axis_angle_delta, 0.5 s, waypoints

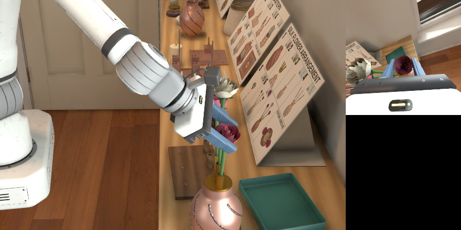R 550 -353 1088, 71 6 -70, -24 -91 -33, 45. Base. Camera 327 -1159 1613, 12 86 -50, 99 -14 0

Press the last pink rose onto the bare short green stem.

position: 0.1 0.4 -1.2; rotation: 0.27 0.06 -0.96 0.1; gripper: 3.3
base: 0.0 0.0 0.0
